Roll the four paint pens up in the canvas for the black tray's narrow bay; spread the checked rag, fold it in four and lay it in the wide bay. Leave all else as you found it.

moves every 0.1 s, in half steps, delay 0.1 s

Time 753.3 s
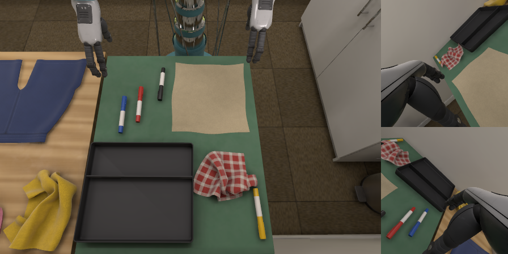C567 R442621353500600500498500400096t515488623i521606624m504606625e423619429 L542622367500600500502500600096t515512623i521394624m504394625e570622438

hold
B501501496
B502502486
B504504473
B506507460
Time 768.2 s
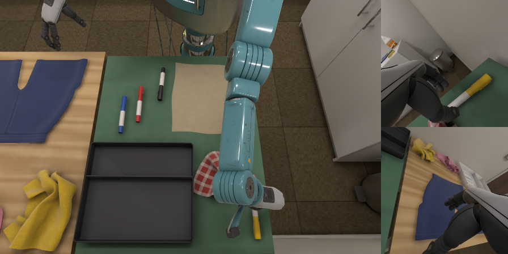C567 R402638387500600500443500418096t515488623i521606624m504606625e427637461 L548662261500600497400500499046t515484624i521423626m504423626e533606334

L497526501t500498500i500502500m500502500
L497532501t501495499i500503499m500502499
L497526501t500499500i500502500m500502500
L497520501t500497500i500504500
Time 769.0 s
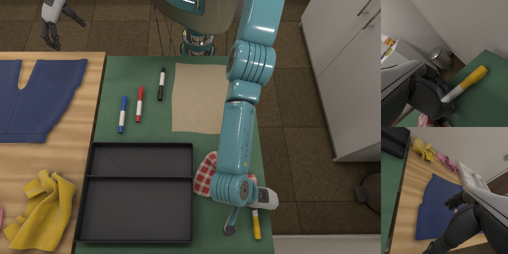C567 R402638387500600500443500418096t515488623i521606624m504606625e427637461 L547670261500600497400500499027t516473624i521432625m504430625e533603333

hold
Lt500496500i500504500m501505500
Lm500505500
Li500504500m500506500
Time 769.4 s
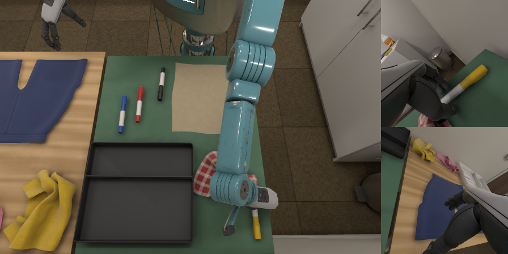C567 R402638387500600500443500418096t515488623i521606624m504606625e427637461 L547670261500600497400500499030t515476624i521431625m504431625e533603333

Lt500496500i500504500m500505500
Lt500497500i500504500m500505500
Lt500497500i500504500m500505500
Lt500496500i500505500m500505500
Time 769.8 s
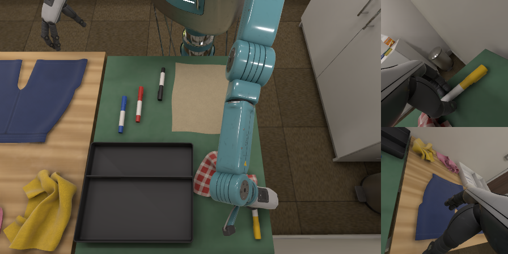C567 R402638387500600500443500418096t515488623i521606624m504606625e427637461 L547670261500600497400500499021t515472624i521435625m504436625e533603333

Li500505500m500505500
Lt500496500i500505500m500506500
Lt500499500i500505500m500503500
L500496500t500501500i500505500m500500499
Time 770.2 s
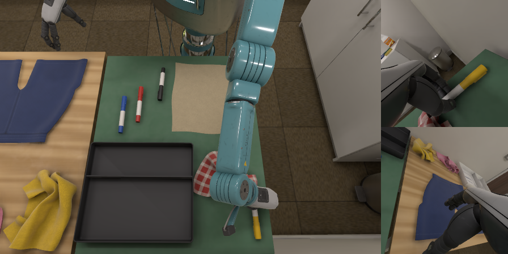C567 R402638387500600500443500418096t515488623i521606624m504606625e427637461 L547670261500600497400500499013t515469624i521440625m504441626e533603333

L498486499t500496499i500502499m500502499
L501466498t501489497i500504498m500504498
L501442498t501483495i499507497m500506498
L500432500t501483495i499508497
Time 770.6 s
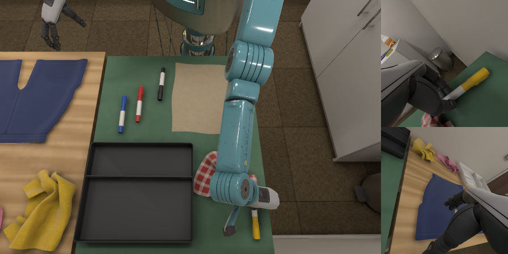C567 R402638387500600500443500418096t515488623i521606624m504606625e427637461 L547666261500600497400500499011t515469624i521442625m504443625e533605334

L499434502i499509496m500506497
L500452500m501507497
L500478500
Li500509497
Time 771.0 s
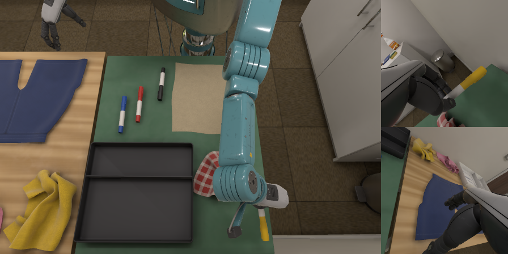C567 R402638387500600500443500418096t515488623i521606624m504606625e427636460 L547653261500600496400500499009t516467624i521442625m504443625e532607336

L500500500
hold
L497500510500506500500
L491500529500516500500
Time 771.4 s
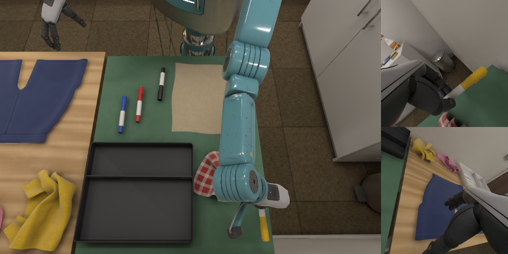C567 R402638387500600500443500418096t515488623i521606624m504606625e427637461 L547652261500600497400500499009t516467624i521442625m505443625e532607335

L483500554500530500500
L477498574500542500500
L474498588500550500500
L473500596500554500500
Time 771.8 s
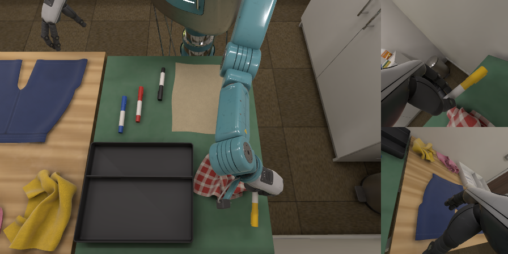C567 R402638387500600500443500418096t515488623i521606624m504606625e427637460 L544652271499600496402500520009t516467624i521443625m505443625e532621349

L472500598503556499500e537562603
L472500598503556499500e544550597
L472500598502556501500
L471500600502556501500
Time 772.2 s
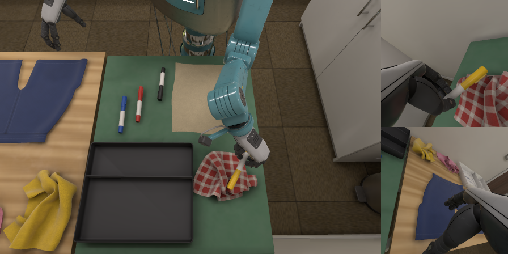C567 R402638387500600500443500418096t515488623i521606624m504606625e427637460 L538652292498600497418501557009t516467624i521443625m505443625e539635371

L472498598501556498500
L473498596500556500500e567510584
L471504595502556501500e600498568
L471514595502556501500e624482551
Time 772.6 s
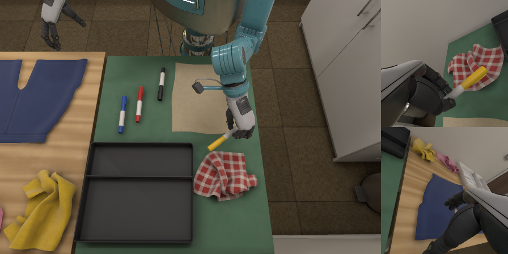C567 R402638387500600500443500418096t515488623i521606624m504606625e427637460 L531651314497600497448501586009t516467624i521443625m505443625e550640392

L473532587502556501500e620472551
L479558566502556501500e604464552
L488572541502548501500
L495562518502526501500
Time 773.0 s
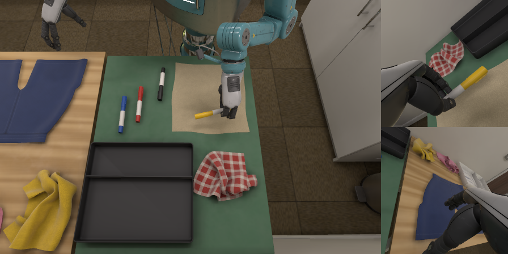C567 R402638387500600500443500418096t515488623i521606624m504606625e427637460 L526658332497600499488501599009t516467624i521443625m505443625e575635404

L498546504502508501500
L499532497
L501520498t500491497i500505498m500504498
Lt500498500i500501500m500501500
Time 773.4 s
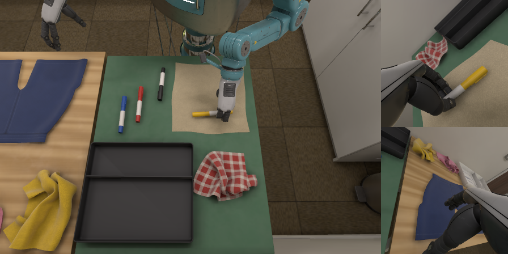C567 R402638387500600500443500418096t515488623i521606624m504606625e427637460 L525668334497600500499500600009t516467624i521443625m505443625e580632407

Lt500501500i500499500m500499500
Lt500501500i500498500m500498500
Lt500502500i500498500m500498500
Lt500502500i500497500m500497500
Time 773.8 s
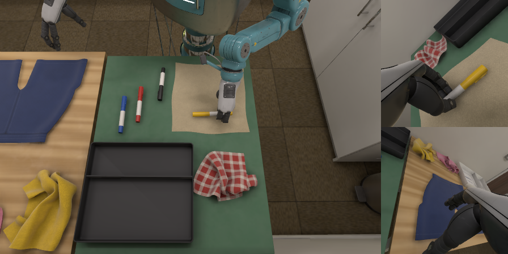C567 R402638387500600500443500418096t515488623i521606624m504606625e427637460 L525669334497600500499500600013t516469625i521441625m505441626e580632408

Lt500506500i500494500m500492500
Lt500503500i500494500
hold
hold
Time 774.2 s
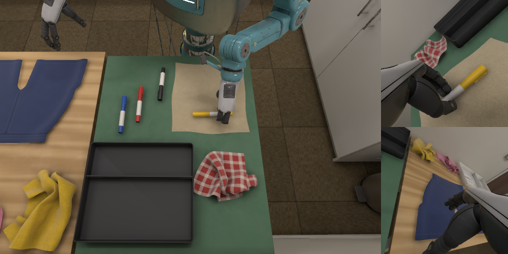C567 R402638387500600500443500418096t515488623i521606624m504606625e427637460 L525669334497600500499500600023t515473625i521436625m505435626e580632408

Li500499500
hold
L500498500
L500492500
L500482500
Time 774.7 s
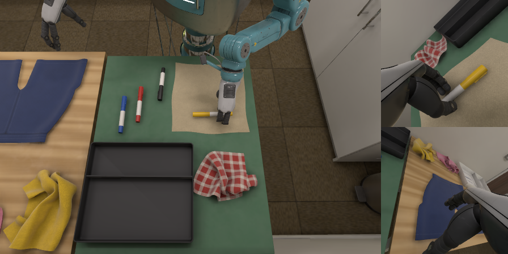C567 R402638387500600500443500418096t515488623i521606624m504606625e427637460 L525669334497600500499500600025t515473625i522434625m505433626e580632408

L500468500
L505458491
L513452471
L518458462
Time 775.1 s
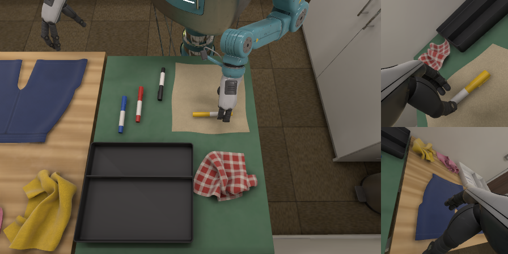C567 R402638387500600500443500418096t515488623i521606624m504606625e427637460 L525663333497600500499500600025t515473625i522434625m505433626e580632406

L512476477
hold
hold
hold
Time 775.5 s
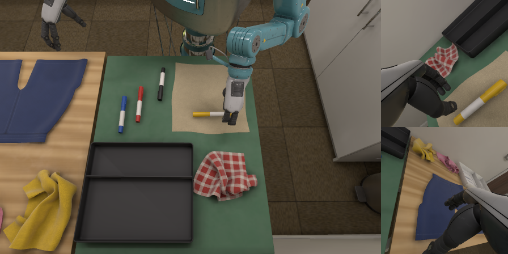C567 R402638387500600500443500418096t515488623i521606624m504606625e427637460 L528657328497600500499500600025t515473625i522434625m505433626e580633400

B500500502
B499501510
B498502522
B497502535
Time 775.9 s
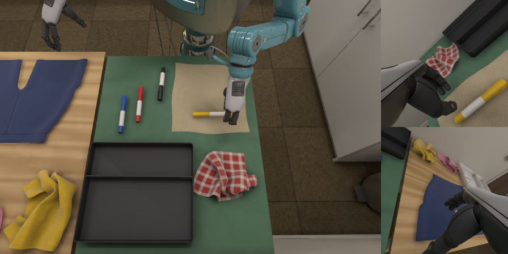C567 R403638386500600500444500417096t515488623i521606624m504606625e427637459 L529657328497600500498500600025t515473625i522434625m505433626e581633401

B496503547
B495504556
B494505564
B494505569
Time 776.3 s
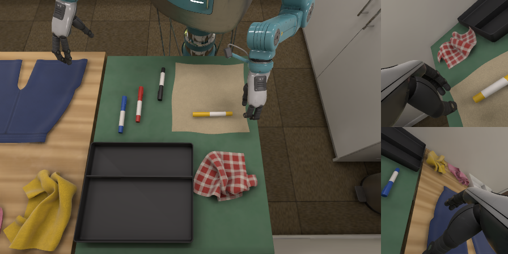C567 R416638370500600500458500409096t515488623i521606624m504606625e428637445 L551657334497600499482500598025t515473625i522434625m505433626e591633416

B494505572
B493505573
B493505572
B494505567
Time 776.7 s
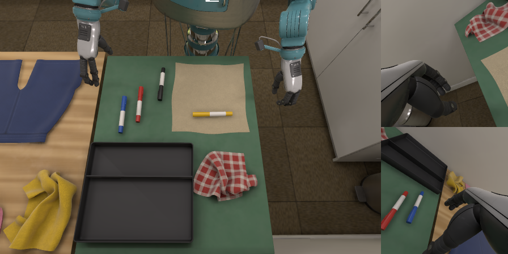C567 R436638355500600501477501403096t515488623i521606624m504606625e432637432 L575657346497600499463500593025t515473625i522434625m505433626e597633432

B495505561
B496504552
B496503542
B497502531
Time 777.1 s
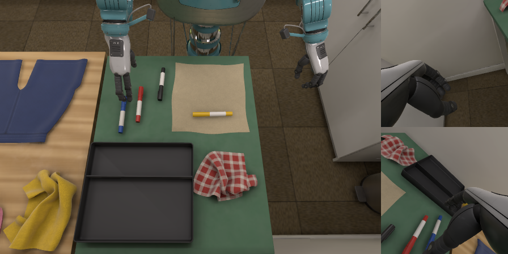C567 R458638343500600500496500400096t515488623i521606624m504606625e439637418 L596657361497600498446500584025t515473625i522434625m505433626e601633450

B498501518
hold
hold
hold
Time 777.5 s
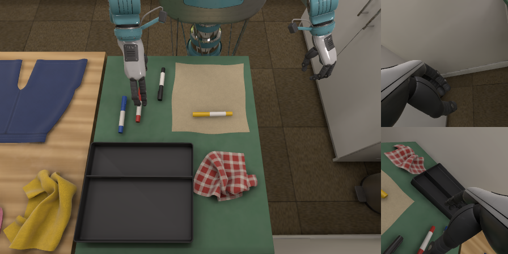C567 R465638341500600500502500400096t515488623i521606624m504606625e442637415 L602657367497600498441500580025t515473625i522434625m505433626e601633456

hold
R504506509500486500500t500501500i500499500m500499500
R509514518500470500500t500506501i500494501m500493500
R510522528500452500500t500511501i500488501m500488500
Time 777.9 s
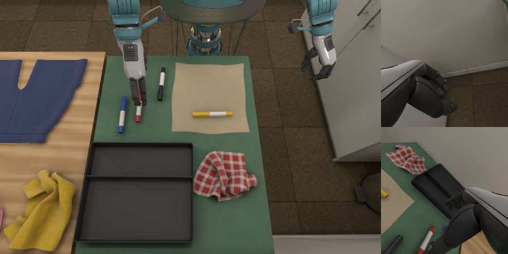C567 R465638342500600500506500400096t515488623i521605624m504606625e441637416 L602657367497600498441500580025t515473625i522434625m505433626e601633456

R513528536500438500500t500515501i500486501m500488500
R515532540500434500500t500513500i500488500m500488500
R517532541501432498500t500512500i500489500m500488500
R516532538501432498500t500512500i500489500m500488500
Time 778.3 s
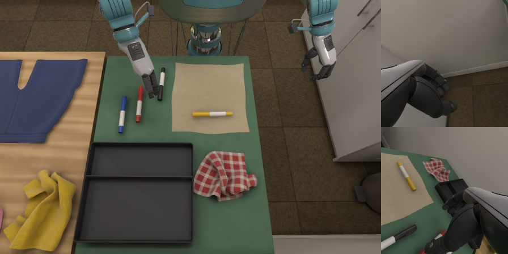C567 R468644349499600500546501411073t515503624i521590626m504593625e432635423 L602657367497600498441500580025t515473625i522434625m505433626e601633456

R515534537500432500500t500507500i500490500m500488500e462484516
R515536537500432500500t500505500i500495500m500495500e469486508
R515538537501434498500t500503500i500497500m500496500
R515540532501434498500t500499500m500499500
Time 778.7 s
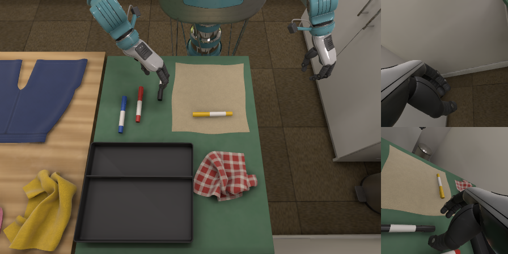C567 R472651357499600500584500446051t515513624i521579626m504579625e423632427 L602657367497600498441500580025t515473625i522434625m505433626e601633456

R510540528500434500500t500507499i500493499m500496499
R506536519500446500500t500501500i500499500m500499500
R503526508500462500500t500507499i500496499m500497499
R501514503500480500500t500499500i500503500m500501500
